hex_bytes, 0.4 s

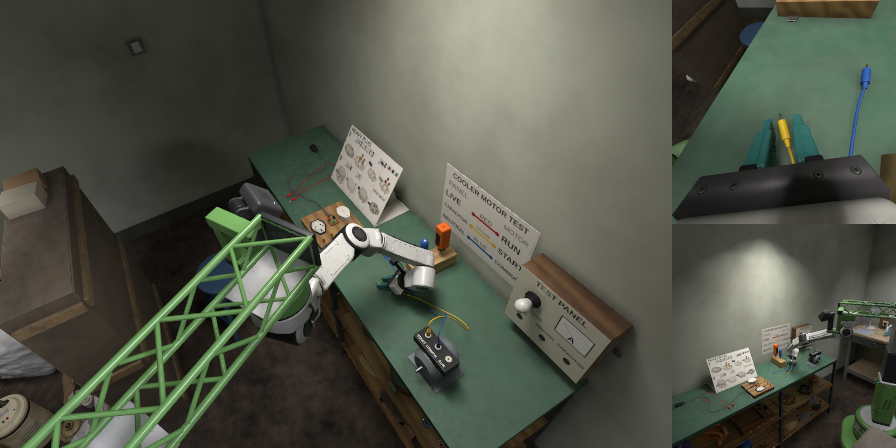R 49 1313 917, -61 67 43, 58 0 82, 27. Base. Camera 1336, -7 72 69, 99 10 0

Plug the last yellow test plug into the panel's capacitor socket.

7DC7FE8268087FA806B69800800800
